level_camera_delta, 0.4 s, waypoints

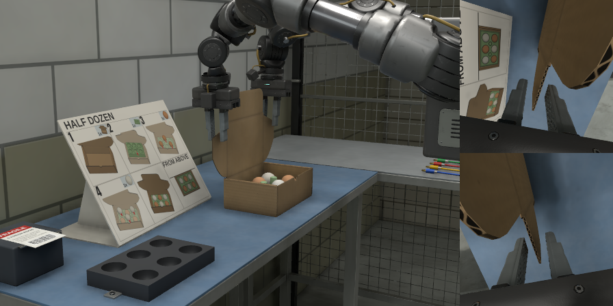R 114 264 1725, -4 100 -6, -86 0 51, 25. L -31 261 1474, 4 100 6, 86 0 -51, 25. Base. Camera 1308, 0 20 98, 100 0 0

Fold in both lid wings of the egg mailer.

R500500500500500500476 L499500500500500500475 B500500500
